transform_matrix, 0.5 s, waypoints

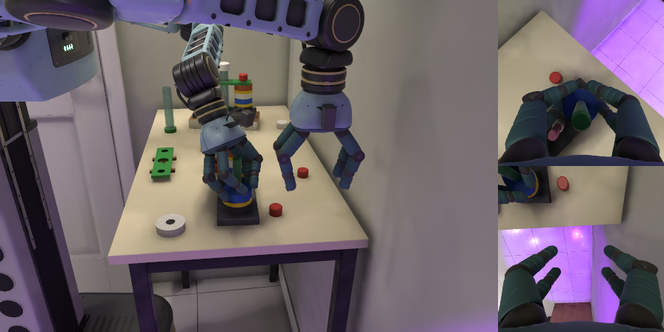R 564 -270 150, 0 0 -100, 100 7 0, 64, tips 19 -40 131, 19 40 131, -19 40 131, -19 -40 131. L 451 -159 69, 38 -33 -86, -66 -75 0, 11, tips 18 16 129, 19 -12 128, -19 -32 131, -19 30 131. Base. Camera 467 -795 424, -1 90 -44, 100 1 0
right matrix: -0.068 0.998 0.002 0.564 0.998 0.068 0.002 -0.270 0.002 0.002 -1.000 0.150; gripper: 0.064; thumb: 0.019 -0.040 0.131; index: 0.019 0.040 0.131; middle: -0.019 0.040 0.131; ring: -0.019 -0.040 0.131
left matrix: 0.651 -0.659 0.377 0.451 -0.568 -0.753 -0.333 -0.159 0.503 0.003 -0.864 0.069; gripper: 0.011; thumb: 0.018 0.016 0.129; index: 0.019 -0.012 0.128; middle: -0.019 -0.032 0.131; ring: -0.019 0.030 0.131
base: 0.000 0.000 0.000

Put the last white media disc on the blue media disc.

right matrix: -0.058 0.998 0.000 0.565 0.998 0.058 0.000 -0.269 0.000 0.000 -1.000 0.150; gripper: 0.065; index: 0.019 0.041 0.131
left matrix: 0.651 -0.658 0.377 0.451 -0.568 -0.753 -0.333 -0.159 0.503 0.003 -0.864 0.129; gripper: 0.067; thumb: 0.018 0.042 0.131; index: 0.019 -0.042 0.131; middle: -0.019 -0.042 0.131; ring: -0.019 0.043 0.131
